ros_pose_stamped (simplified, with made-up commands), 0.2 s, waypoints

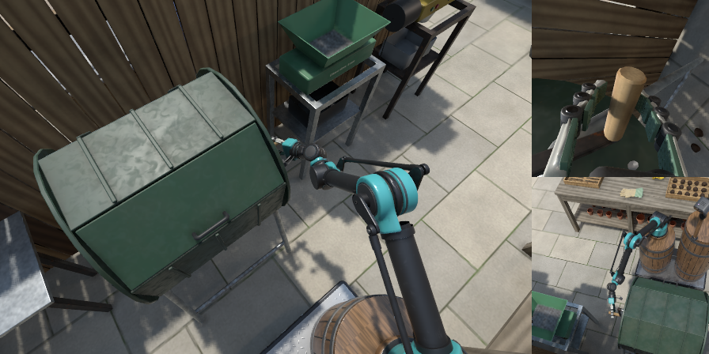R 420 876 676, -26 85 -45, 0 -47 -88, 48. Camera -14 295 1693, 28 39 -88, 79 -61 -2
pose: {position: {x: 0.4196, y: 0.8762, z: 0.6759}, orientation: {x: -0.850, y: -0.067, z: 0.113, w: 0.511}}
gripper: {position: 0.0481}

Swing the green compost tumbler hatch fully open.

pose: {position: {x: 0.4261, y: 0.8388, z: 0.6983}, orientation: {x: -0.850, y: -0.068, z: 0.113, w: 0.511}}
gripper: {position: 0.0477}
